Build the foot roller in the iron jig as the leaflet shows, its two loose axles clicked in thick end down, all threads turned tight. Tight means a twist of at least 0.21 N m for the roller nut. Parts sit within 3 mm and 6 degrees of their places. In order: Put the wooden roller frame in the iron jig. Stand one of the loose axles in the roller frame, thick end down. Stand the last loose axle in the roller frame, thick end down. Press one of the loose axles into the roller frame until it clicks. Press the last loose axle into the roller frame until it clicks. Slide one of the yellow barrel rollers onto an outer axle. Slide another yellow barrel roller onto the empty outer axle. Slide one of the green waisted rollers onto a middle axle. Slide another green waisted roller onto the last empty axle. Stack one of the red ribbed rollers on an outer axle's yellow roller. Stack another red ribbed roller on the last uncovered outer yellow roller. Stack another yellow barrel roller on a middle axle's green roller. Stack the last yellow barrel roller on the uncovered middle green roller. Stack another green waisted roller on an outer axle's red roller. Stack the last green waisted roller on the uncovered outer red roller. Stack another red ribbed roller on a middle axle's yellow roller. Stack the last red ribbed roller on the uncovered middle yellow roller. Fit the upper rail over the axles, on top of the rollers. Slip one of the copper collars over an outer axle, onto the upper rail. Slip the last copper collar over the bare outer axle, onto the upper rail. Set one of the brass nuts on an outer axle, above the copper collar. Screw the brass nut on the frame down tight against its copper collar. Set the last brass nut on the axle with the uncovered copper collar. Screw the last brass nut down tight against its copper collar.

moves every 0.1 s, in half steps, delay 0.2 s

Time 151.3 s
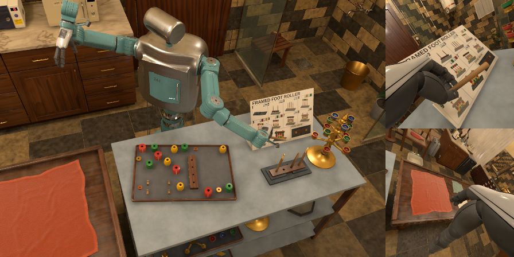C549 R368743561500600500465500406096t515488623i521606624m504606625e359753622 L631829524539588528465542416007t514465624i524443625m506443625e540775519

L542470479542548501500
L537472476544546504500e491512501
L532476472546544508500e496508501
L528478469548542507500e496512501
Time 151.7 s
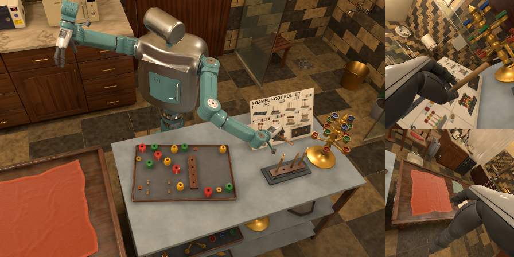C549 R368743561500600500465500406096t515488623i521606624m504606625e359753622 L640822521549578539439562451007t514465624i524444625m506443625e538778519

L524478467551540504500
L520480465551538504500
L518484462551538504500
L513490462552536506500t502486496m500507497
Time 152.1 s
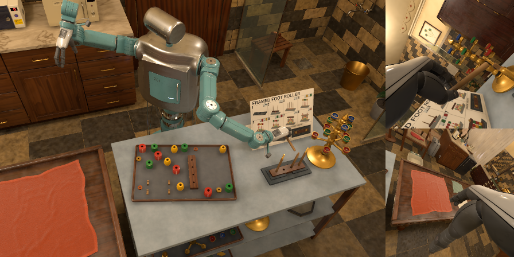C549 R368743561500600500465500406096t515488623i521606624m504606625e359752623 L646817515557566549428569491007t514465624i524444625m506443625e536781520

L510494464554532505500
L508496466555530504500
L507498467556530501500
L502502467558530500500
